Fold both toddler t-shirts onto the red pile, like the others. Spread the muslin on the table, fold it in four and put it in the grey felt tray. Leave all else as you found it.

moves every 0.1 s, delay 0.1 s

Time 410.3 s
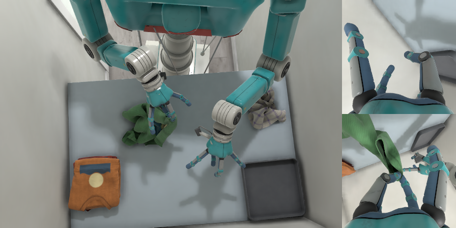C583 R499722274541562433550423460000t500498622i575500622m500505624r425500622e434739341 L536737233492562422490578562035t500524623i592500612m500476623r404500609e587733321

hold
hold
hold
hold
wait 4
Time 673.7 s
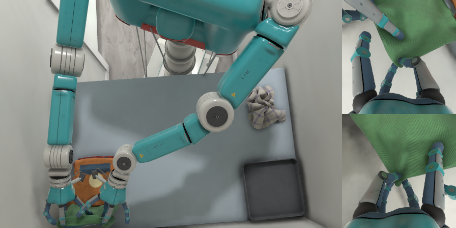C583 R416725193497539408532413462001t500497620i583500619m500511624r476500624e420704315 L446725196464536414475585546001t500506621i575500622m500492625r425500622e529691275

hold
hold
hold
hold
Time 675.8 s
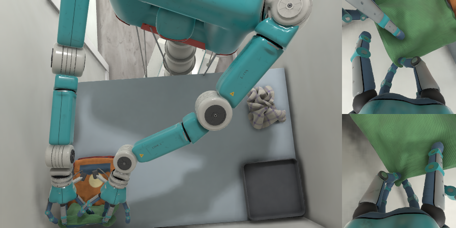C583 R416728194496539408532413462001t500497620i583500619m500511624r476500624e420704316 L446727196464536414475585546001t500506621i575500622m500492625r425500622e528692276

R500516512507500500500 L500517512507500500500
R499516521510500501500 L499516521510500501500
R498514525510500501500 L499515525510500501500e510508497
R499515525509500500500 L499515525509500500500e508508499
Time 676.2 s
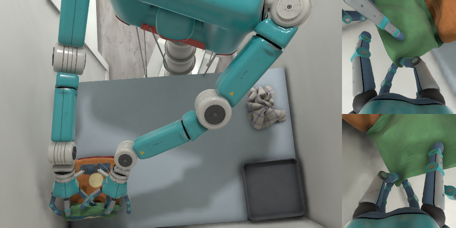C583 R416736201496551414533419450001t500497620i583500619m500511624r476500624e419710320 L446736203464546419474578557001t500506621i575500622m500492625r425500622e529695277

R499515524508500500500 L499516525507500500500e506510501
R499516524507500501500 L499516524506500501500
R499514522505500501500 L499514522506500501500
R499513520504500500500 L499513520505500500500
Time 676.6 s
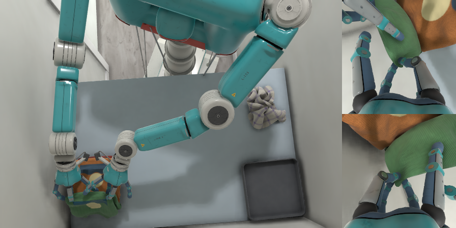C583 R415743210495559419533425443001t500497620i583500619m500511624r476500624e417715325 L445743212463553424473573563001t500506621i575500622m500492625r425500622e531699278

R499509516504500500500 L499509516504500500500
R499506511 L499506511
R500502505 L500502505501500500500
R501500502501500500500
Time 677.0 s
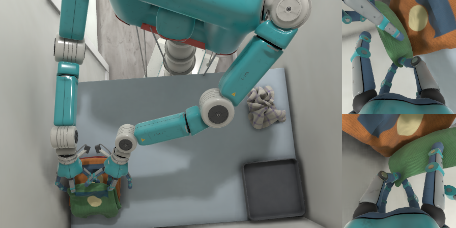C583 R415748216495562422533427440001t500497620i583500619m500511624r476500624e415719330 L445748218463557426473569567001t500506621i575500622m500492625r425500622e532702279

R501498501
hold
hold
hold
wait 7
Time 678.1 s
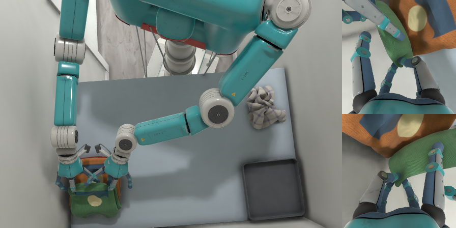C583 R415748216495563422533428439001t500497620i583500619m500511624r476500624e415719330 L445748218464557426473569567001t500506621i575500622m500492625r425500622e532702279

hold
hold
hold
hold
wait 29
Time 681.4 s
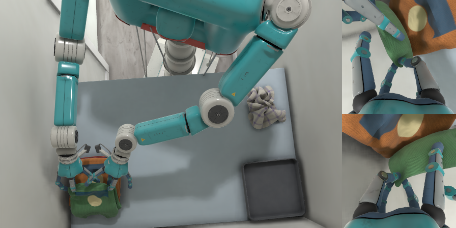C583 R415748216495563422533428439001t500497620i583500619m500511624r476500624e415719330 L445748218464557426473569567001t500506621i575500622m500492625r425500622e532702279

hold
hold
hold
hold
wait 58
